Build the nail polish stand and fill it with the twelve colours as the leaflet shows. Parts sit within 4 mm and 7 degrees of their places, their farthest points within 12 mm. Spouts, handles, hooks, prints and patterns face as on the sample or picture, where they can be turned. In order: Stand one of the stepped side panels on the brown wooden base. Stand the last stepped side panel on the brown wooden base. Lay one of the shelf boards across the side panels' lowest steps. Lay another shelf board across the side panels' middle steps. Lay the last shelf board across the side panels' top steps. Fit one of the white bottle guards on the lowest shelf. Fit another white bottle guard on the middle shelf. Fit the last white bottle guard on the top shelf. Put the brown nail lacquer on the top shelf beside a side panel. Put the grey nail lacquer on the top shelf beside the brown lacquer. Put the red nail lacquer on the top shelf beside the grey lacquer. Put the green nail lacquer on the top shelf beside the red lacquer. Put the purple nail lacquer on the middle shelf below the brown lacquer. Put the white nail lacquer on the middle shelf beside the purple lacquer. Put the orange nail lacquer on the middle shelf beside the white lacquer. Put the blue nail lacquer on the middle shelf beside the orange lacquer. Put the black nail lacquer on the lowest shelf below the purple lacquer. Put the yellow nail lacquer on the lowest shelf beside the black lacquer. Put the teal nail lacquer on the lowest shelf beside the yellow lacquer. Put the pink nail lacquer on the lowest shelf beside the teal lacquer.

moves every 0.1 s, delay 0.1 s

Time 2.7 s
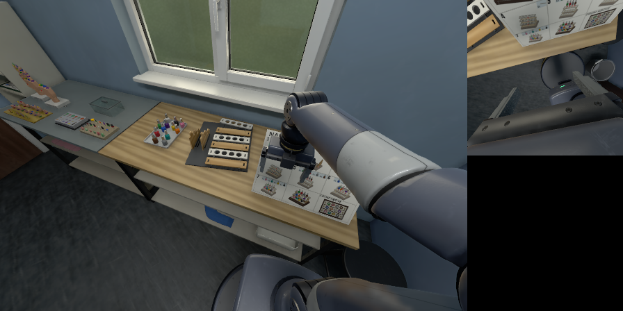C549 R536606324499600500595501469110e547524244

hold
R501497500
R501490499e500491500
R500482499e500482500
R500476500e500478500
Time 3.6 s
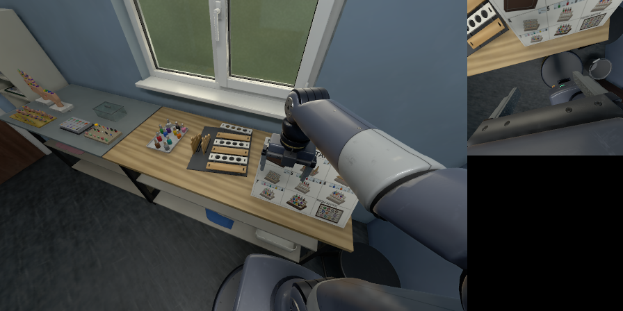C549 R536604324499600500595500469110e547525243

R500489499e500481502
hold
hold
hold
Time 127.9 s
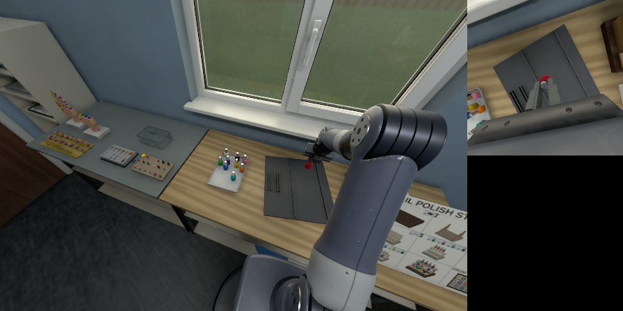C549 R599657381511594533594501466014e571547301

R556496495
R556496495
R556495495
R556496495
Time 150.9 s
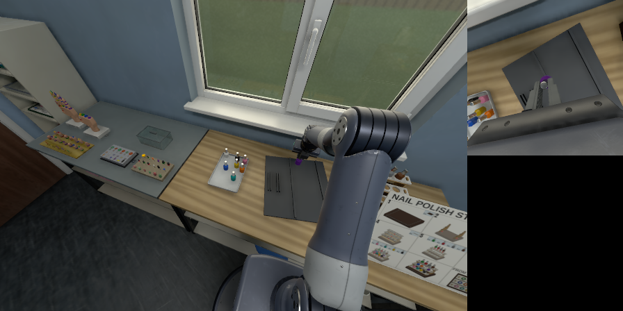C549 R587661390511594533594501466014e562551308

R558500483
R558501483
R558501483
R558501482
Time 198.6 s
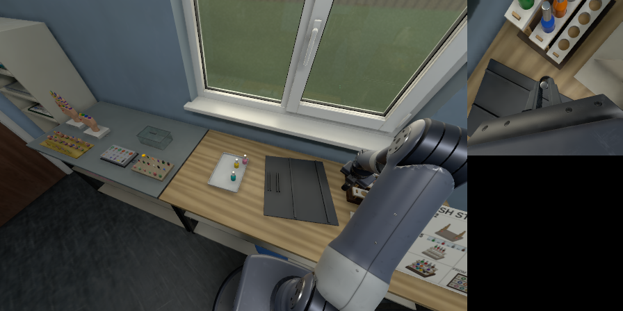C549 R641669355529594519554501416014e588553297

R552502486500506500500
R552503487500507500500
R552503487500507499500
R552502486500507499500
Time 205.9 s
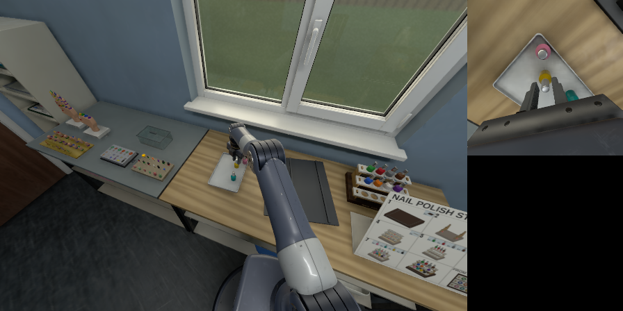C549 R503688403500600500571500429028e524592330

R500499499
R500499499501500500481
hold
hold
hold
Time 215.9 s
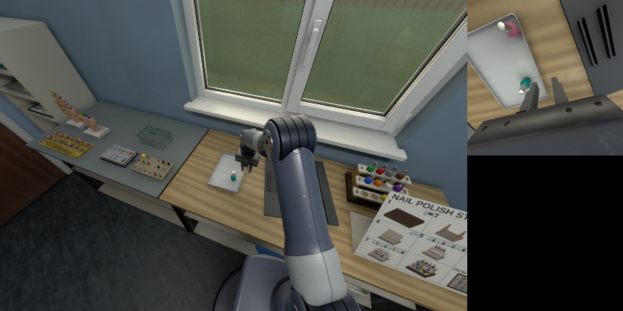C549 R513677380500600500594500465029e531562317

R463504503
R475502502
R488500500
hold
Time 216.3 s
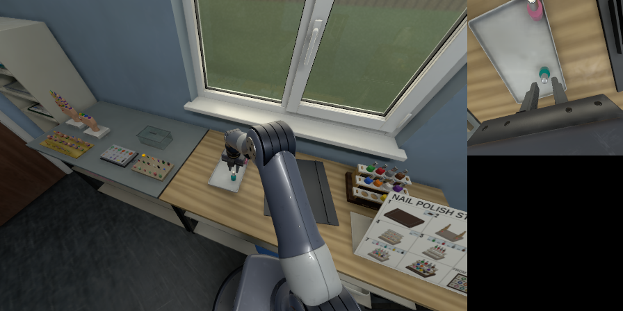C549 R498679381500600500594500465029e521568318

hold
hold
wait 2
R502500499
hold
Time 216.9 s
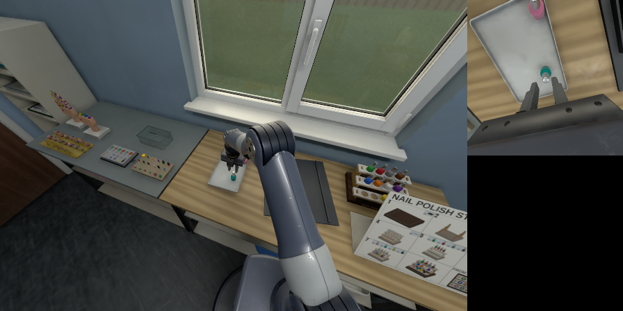C549 R498679381500600501594501465029e521568318

hold
hold
R501508498
R501517498
R501520499
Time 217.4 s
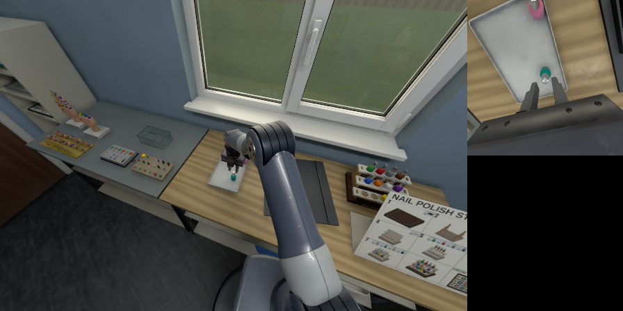C549 R498682381500600500594501465029e521570320

R500516500
R501509499
hold
hold
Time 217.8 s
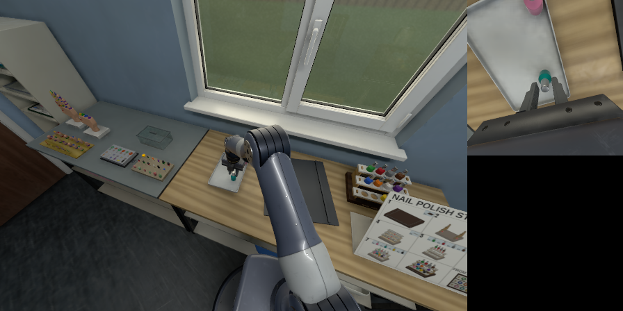C549 R499688381500600500594501465029e521573321

R500499499500500500481
hold
hold
hold
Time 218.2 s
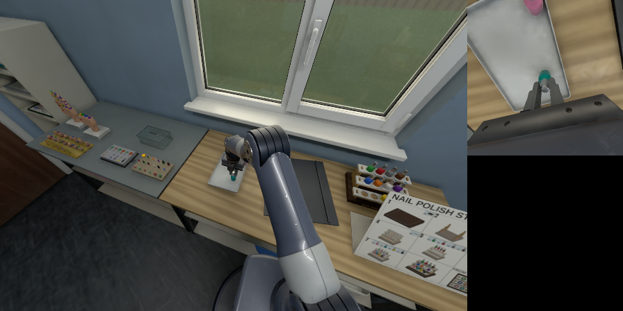C549 R498688381500600500594500465016e521573321

R501497499
R501488499
R502477499501500500495
R509471498
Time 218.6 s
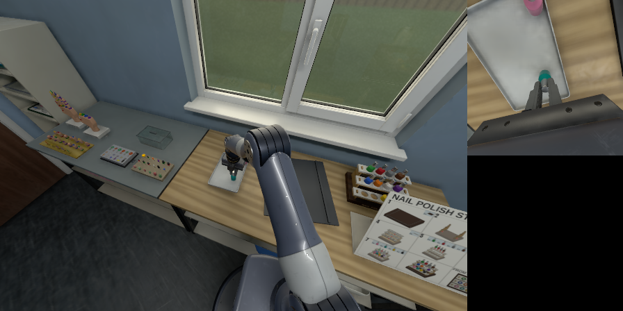C549 R499685381500600501594501465015e521570319

R520470498
R536477498
R549484497
R555491496
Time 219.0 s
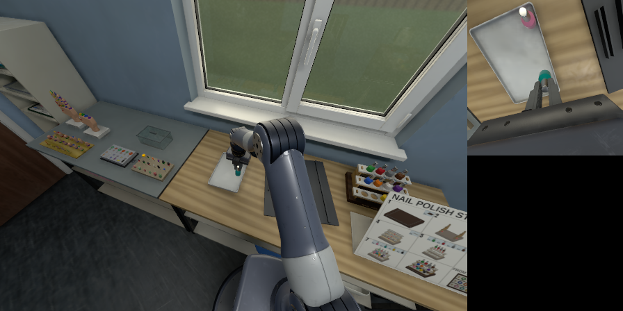C549 R507675381500600501594501466015e527563317

R556494497
R555497497
R556498496
R557498496
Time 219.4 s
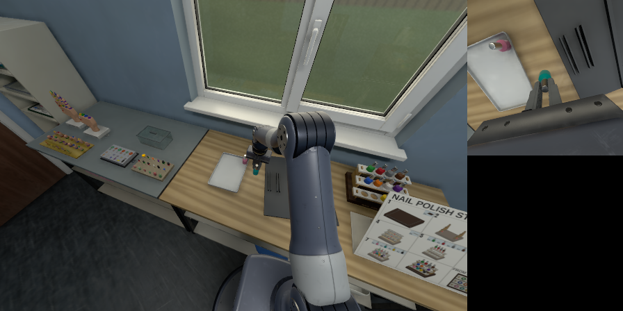C549 R534672380499600501594501465015e542558315

R557497496
R555498495
R555498494
R555498493
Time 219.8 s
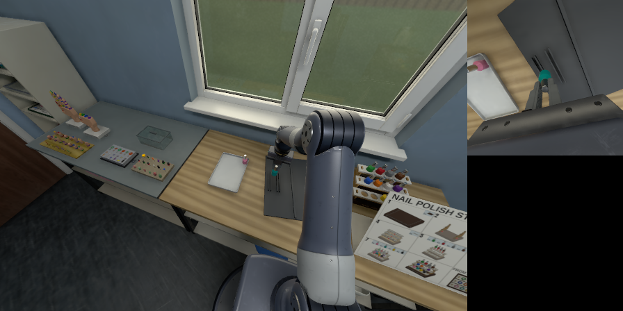C549 R558672379499600501594501466015e555557314

R555498492
R555498491
R555498490
R555497489
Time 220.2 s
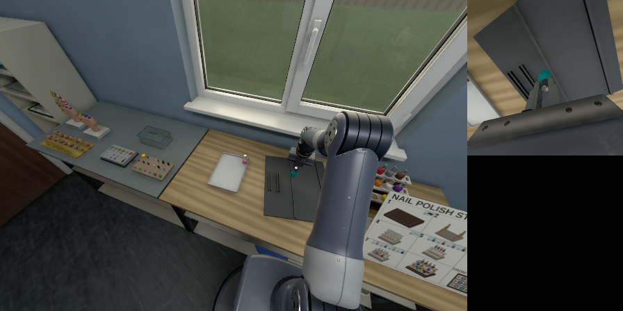C549 R583671376499600501594501466015e568558312

R555497489
R555498487
R554498486
R553498486
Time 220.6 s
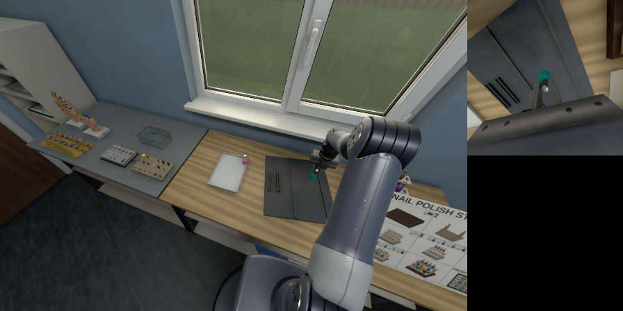C549 R607671371499600501594501466015e580560309

R553498485
R554498483
R553498483
R553498482
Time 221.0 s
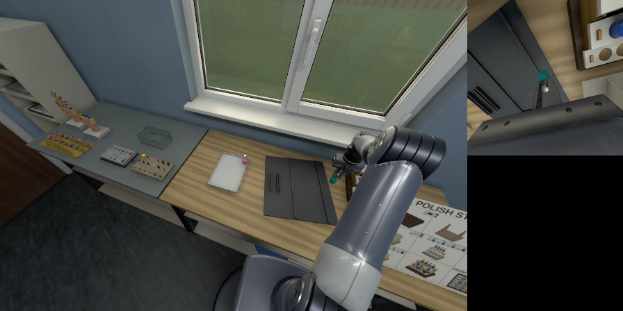C549 R630670365499600502594501466015e592565306

R552498481
R551498479
R551498479
R550500480
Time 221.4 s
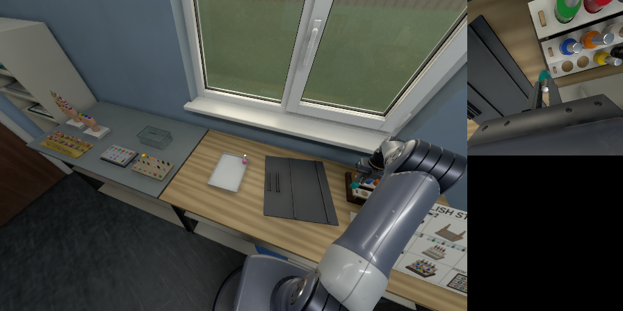C549 R653670357499600502594501466015e603572301

R545503481
R534507485
R521508491
R509505496
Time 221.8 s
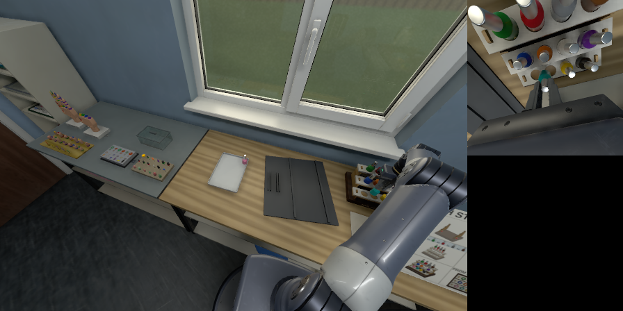C549 R669671351499600502594501466015e610580299

hold
hold
hold
hold
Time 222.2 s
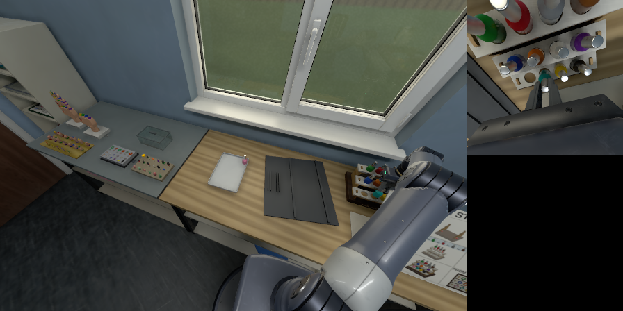C549 R672673350500600502594501466015e612582299

hold
R499499500
R498499500
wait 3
R499504499
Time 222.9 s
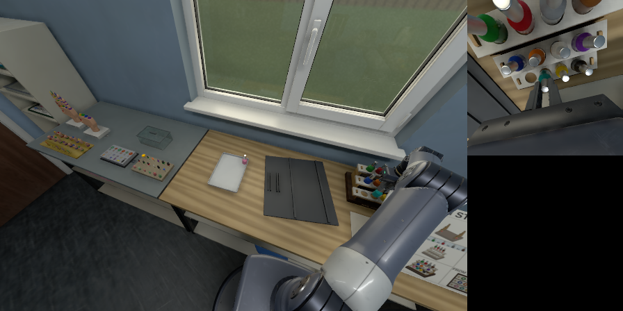C549 R672673351500600502594501466015e612582299

R499510499499500500500
R499512499
R499510499
hold
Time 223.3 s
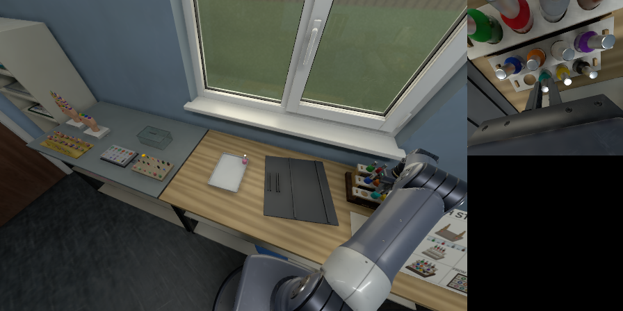C549 R671678351500600501594500466015e612585300

R499501499500500500514
R500500499
hold
hold
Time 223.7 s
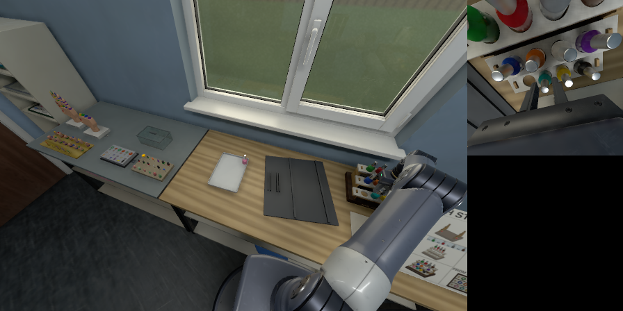C549 R672678350500600501594500466029e613585300

R499497499
R499488499
R497478500
R488473504
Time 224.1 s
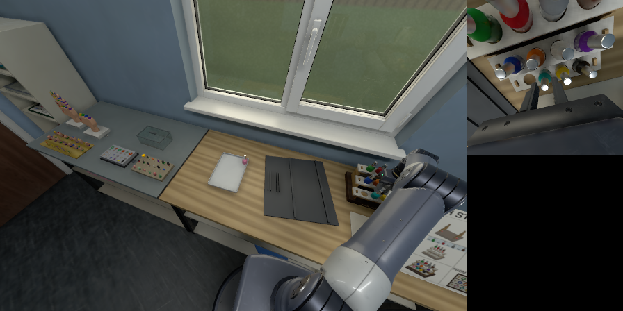C549 R671675350500600501594500466029e612584299

R477475510
R464483517
R455492522
R449498524
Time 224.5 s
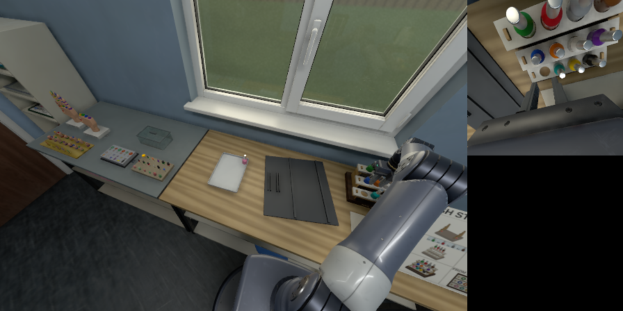C549 R657666357500600501594500466029e603572302

R448502524501500500500
R449504524
R450504524
R450504523
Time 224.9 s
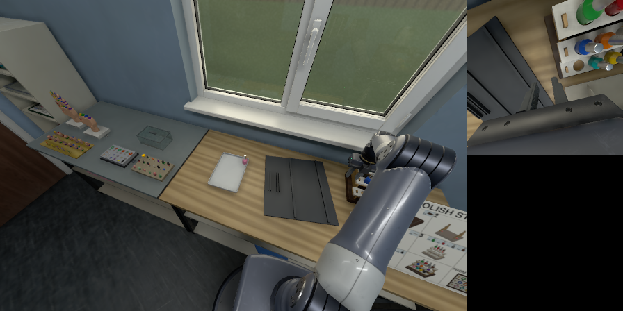C549 R635668368500600501594500465029e592567307

R449503523
R449504522
R449504522
R450504522
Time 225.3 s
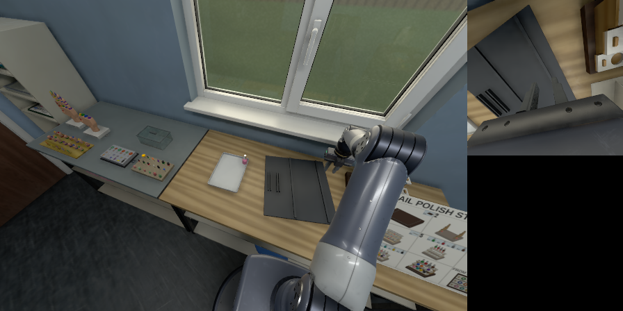C549 R615670376500600501594500466029e584565311

R449504522
R448505521
R449504520
R449504520
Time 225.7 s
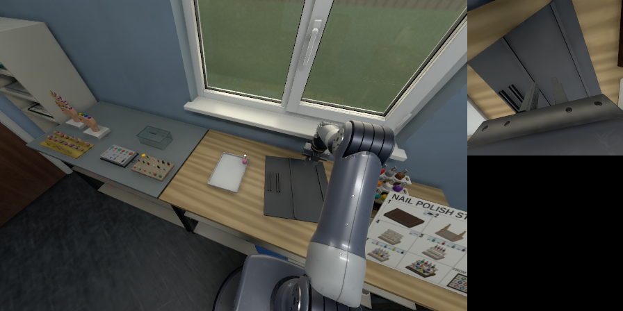C549 R590672387500600501594500465029e570567318

R448504519
R449504519
R448504518
R448504518
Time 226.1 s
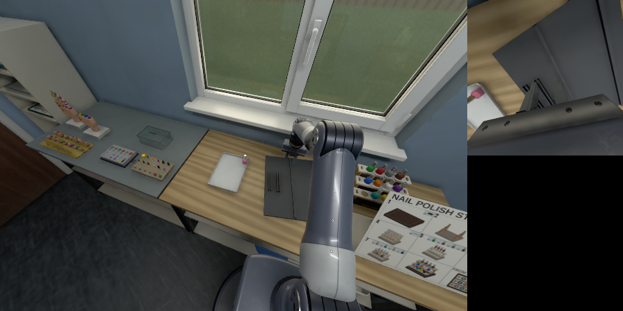C549 R570674395500600501594500465029e561569322

R448504517
R447504517
R448504517
R447504517
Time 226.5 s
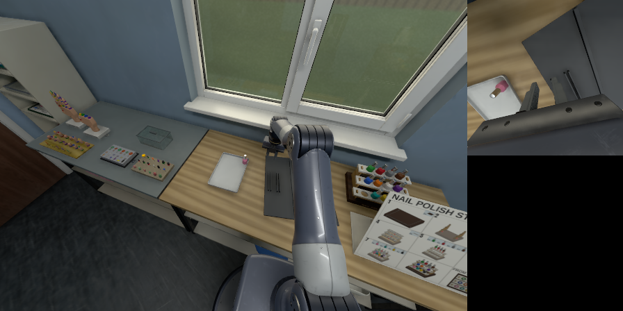C549 R544676403500600501594500466029e546577328

R449504515
R450503514
R452503513
R463503510
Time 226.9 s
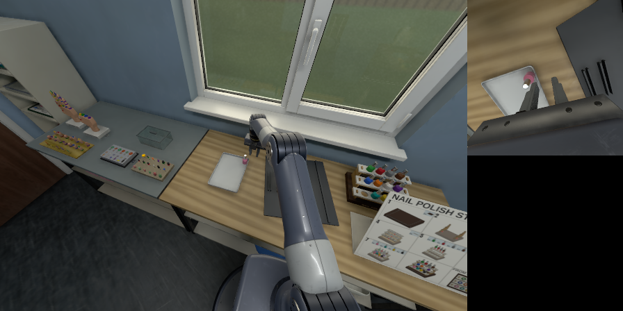C549 R524678409500600501594500466029e537585330

R475502506
R489500503
hold
hold
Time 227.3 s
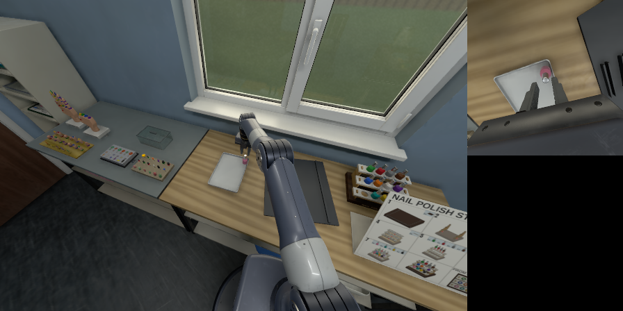C549 R515679411500600501594500466029e531594332

hold
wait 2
R502498498
hold
hold
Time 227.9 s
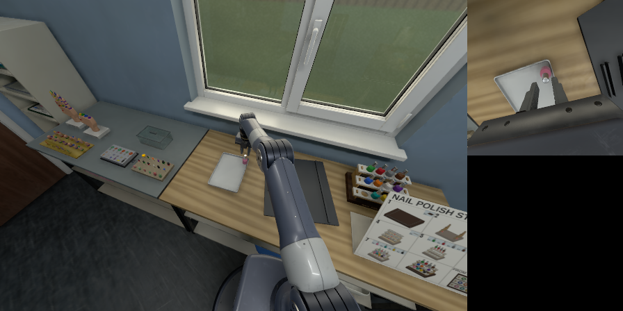C549 R515679411500600501594501466029e531593332

hold
R500509499
R500517499
R501520499
